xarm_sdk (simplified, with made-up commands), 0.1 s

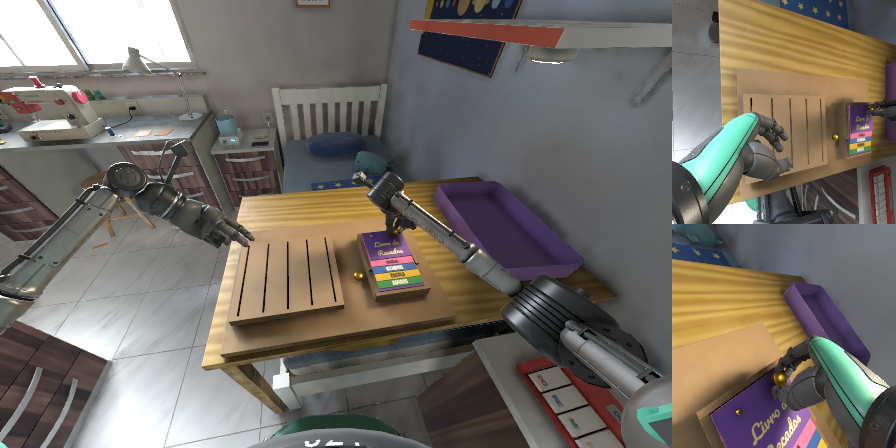R 570 -192 86, 0 1 -100, 59 -81 -1, 17, tips 15 29 125, 24 62 126, 6 61 125, -10 41 57, -22 41 52. L 451 194 188, -38 -81 -45, -67 -9 73, 21, tips 11 -37 124, 21 -80 125, 4 -67 125, -10 -40 66, -22 -39 59. Base. Head -2 41. Camera 104 -1 555, 73 -2 -69, -3 -100 0
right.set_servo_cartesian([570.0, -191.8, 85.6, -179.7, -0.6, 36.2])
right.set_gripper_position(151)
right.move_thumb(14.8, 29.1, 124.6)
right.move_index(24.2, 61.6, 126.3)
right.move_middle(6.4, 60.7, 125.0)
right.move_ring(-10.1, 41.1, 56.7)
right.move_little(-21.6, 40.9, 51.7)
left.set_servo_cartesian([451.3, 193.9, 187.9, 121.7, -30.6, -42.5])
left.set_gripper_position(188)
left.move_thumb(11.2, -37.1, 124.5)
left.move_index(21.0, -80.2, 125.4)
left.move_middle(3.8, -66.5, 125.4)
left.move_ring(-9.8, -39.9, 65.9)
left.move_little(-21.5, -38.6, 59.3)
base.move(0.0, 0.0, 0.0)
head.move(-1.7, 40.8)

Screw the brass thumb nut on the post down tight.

right.set_servo_cartesian([569.1, -192.8, 85.2, -179.7, 0.1, 35.2])
right.set_gripper_position(18)
right.move_thumb(17.2, 42.2, 121.3)
right.move_index(22.9, 53.0, 123.9)
right.move_middle(6.3, 55.9, 123.0)
right.move_ring(-10.4, 41.2, 56.8)
right.move_little(-21.5, 41.6, 51.1)
left.set_servo_cartesian([451.2, 193.2, 188.0, 121.7, -30.6, -42.5])
left.move_thumb(11.1, -37.1, 124.5)
left.move_index(20.3, -79.8, 125.4)
left.move_middle(3.8, -66.5, 125.5)
left.move_ring(-9.8, -40.0, 65.9)
left.move_little(-21.1, -38.6, 60.0)
base.move(0.1, 0.1, 0.0)
